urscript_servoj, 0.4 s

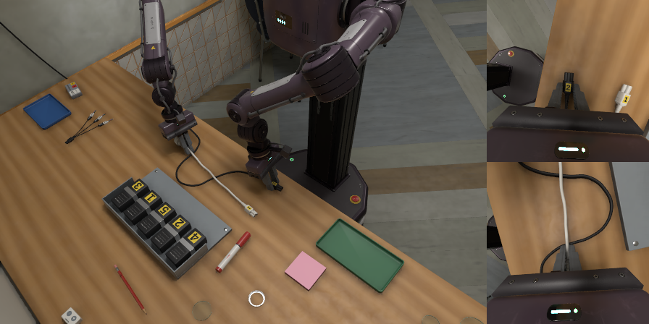R joints 92 46 -125 97 -39 8 -120, 480 -165 16, 5 34 -94, 99 -15 0, 5. L joints 96 15 -129 100 -67 0 93, 403 141 14, -4 26 -96, 99 17 0, 20. Torso joints 745. Base. Camera 924 654 957, -42 -51 -75, -70 71 -9
servoj([1.6132, 0.7987, -2.1834, 1.7003, -0.6881, 0.1359, -2.0992]) # right
rq_move(243) # right
servoj([1.6805, 0.2651, -2.2561, 1.7501, -1.1714, 0.0037, 1.6149]) # left
rq_move(208) # left
set_torso([0.745])
set_base([0.000, 0.000, 0.0000])

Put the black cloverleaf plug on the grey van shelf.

servoj([1.6264, 0.8052, -2.1781, 1.7150, -0.7008, 0.1363, -2.0926]) # right
rq_move(255) # right
servoj([1.7029, 0.2894, -2.2520, 1.7897, -1.1820, 0.0022, 1.6143]) # left
rq_move(255) # left
set_base([0.000, 0.000, -0.0001])
